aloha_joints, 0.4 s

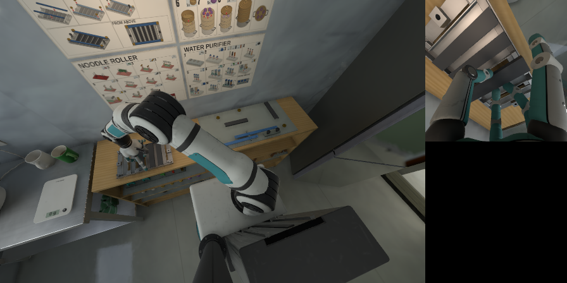R joints -49 49 83 0 48 -41, 463 471 876, 0 0 -100, 0 100 0, 28, tips 0 -24 147, 89 -29 145, 13 17 147, -13 17 146, -100 -32 140. Torso joints 701. Base. Camera 7 170 1631, 49 -15 -86, -30 -96 0
[-0.862, 0.850, 1.456, -0.001, 0.836, -0.711, 0.18, 0.000, -0.024, 0.147, 0.089, -0.029, 0.145, 0.013, 0.017, 0.147, -0.013, 0.017, 0.146, -0.100, -0.032, 0.140, 0.701, 0.000, 0.000, 0.000]

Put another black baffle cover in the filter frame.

[-0.868, 0.876, 1.422, -0.014, 0.869, -0.696, 0.09, 0.000, -0.011, 0.141, 0.089, -0.028, 0.146, 0.011, 0.007, 0.143, -0.012, 0.008, 0.143, -0.100, -0.032, 0.140, 0.701, 0.000, 0.000, 0.000]
